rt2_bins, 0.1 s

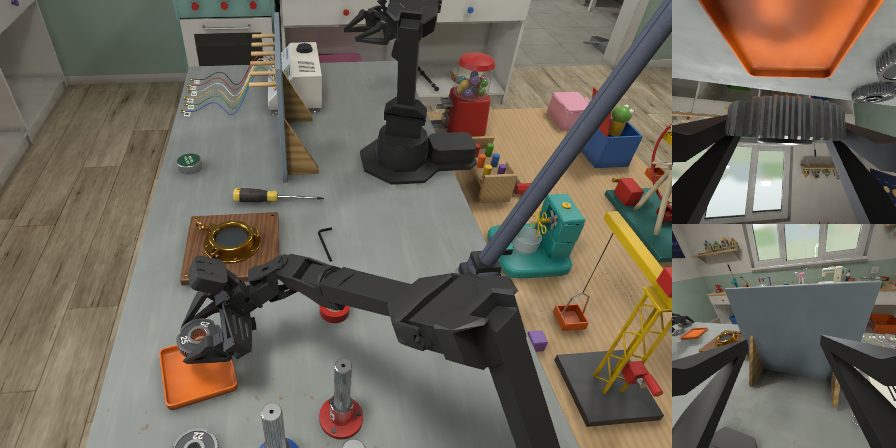R 176 -610 285, 93 30 -21, 30 -95 -4, 66. L 525 128 93, 82 14 -55, -17 99 -1, 65. Camera 348 630 770, -8 -74 -66, -100 10 1

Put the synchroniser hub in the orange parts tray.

0 128 128 128 128 128 128 0 129 128 119 129 128 128 21
